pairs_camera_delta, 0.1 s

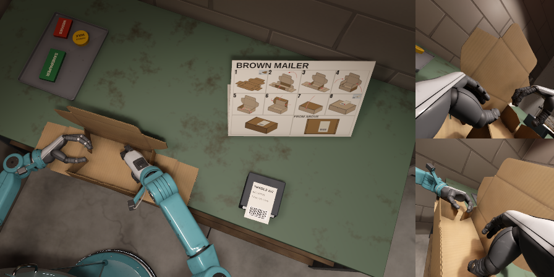R -237 91 1279, -28 22 93, -46 -88 7, 61, tips 15 9 124, 21 85 125, 4 85 125. L -391 49 1320, 95 31 0, -31 95 -10, 27, tips 24 -29 124, 21 -70 125, 6 -71 125. Base. Camera 2173, 0 -29 -96

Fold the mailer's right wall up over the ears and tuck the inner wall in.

R: position x=+40 y=+24 z=-9 rotation rx=+8.4 ry=-7.3 rz=-13.2 grip=+1 thumb thumb_x=+0 thumb_y=+0 thumb_z=+0 index index_x=+0 index_y=-1 index_z=+0 middle middle_x=+0 middle_y=+0 middle_z=+0 | L: position x=-1 y=+5 z=+12 rotation rx=-1.0 ry=-0.1 rz=+0.1 grip=+4 thumb thumb_x=-9 thumb_y=+4 thumb_z=+0 index index_x=+0 index_y=+1 index_z=+0 middle middle_x=-2 middle_y=+1 middle_z=+0 | base forward=+0 left=+0 turn_left=+0.0
